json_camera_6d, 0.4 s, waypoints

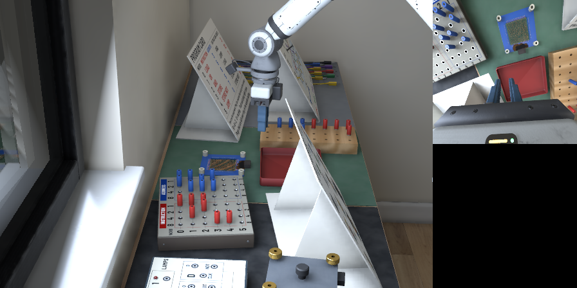R 120 -50 1778, 0 91 42, 25 -41 88, 18. Base. Camera 880, 0 -90 -43
{"arm": {"position": [0.120, -0.050, 1.778], "rotation": [-0.968, -0.110, 0.226, 0.251, -0.410, 0.877], "gripper": 0.018}, "base": [0.000, 0.000, 0.000]}

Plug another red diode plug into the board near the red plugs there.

{"arm": {"position": [0.202, -0.078, 1.903], "rotation": [-0.983, -0.079, 0.165, 0.183, -0.422, 0.888], "gripper": 0.018}, "base": [0.000, 0.000, 0.000]}
